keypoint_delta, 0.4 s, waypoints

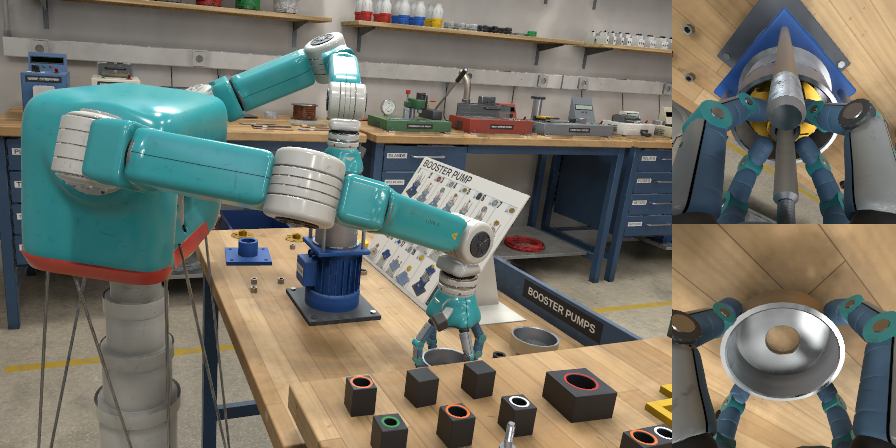R 215 472 886, 0 100 0, -34 0 94, 77, tips 0 -46 123, 45 0 123, 0 44 123, -45 0 123. L 24 296 1144, -1 100 -1, 94 1 33, 30, tips 0 21 123, 22 0 123, 0 -21 123, -22 0 123. Base. Camera 498, 2 27 96, 100 -7 0

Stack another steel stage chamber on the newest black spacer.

R498453503495500514505500487t500511499i474500495m500476495r526500495 L500448500505501502497500499t500501500i501500500m500500500r499500500 B500500500
